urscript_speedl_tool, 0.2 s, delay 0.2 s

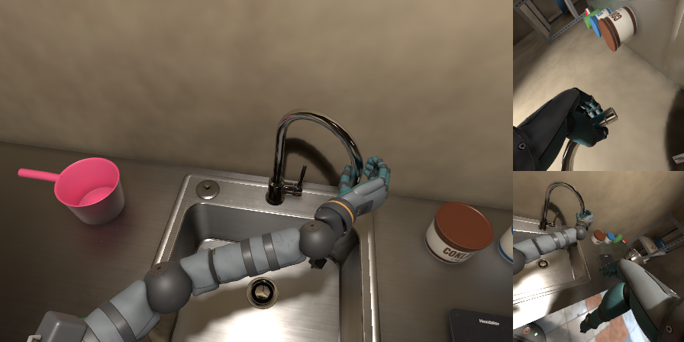R -10 428 50, 0 100 0, 81 0 59, 96, tips 15 -12 123, 21 106 124, 4 106 125, -13 107 122, -28 104 102. L 223 570 472, 6 15 99, -100 0 6, 24, tips 15 -27 124, 21 -66 125, 4 -66 125, -12 -67 122, -27 -69 109. Camera 1724, 1 77 64, 100 -2 0

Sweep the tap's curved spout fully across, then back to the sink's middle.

speedl(in_tool([0.002, -0.002, 0.000, 0.00, 0.00, 0.00]), a=5) # right
rq_move(0) # right
set_thumb([0.000, 0.000, 0.000]) # right
set_index([0.000, 0.000, 0.000]) # right
set_middle([0.000, 0.000, 0.000]) # right
set_ring([0.000, 0.000, 0.000]) # right
set_little([0.000, 0.000, 0.000]) # right
speedl(in_tool([-0.001, -0.018, 0.016, 0.00, 0.00, 0.00]), a=5) # left
rq_move(193) # left
set_thumb([0.000, 0.000, 0.000]) # left
set_index([0.000, 0.000, 0.000]) # left
set_middle([0.000, 0.000, 0.000]) # left
set_ring([0.000, 0.000, 0.000]) # left
set_little([0.000, 0.000, 0.000]) # left
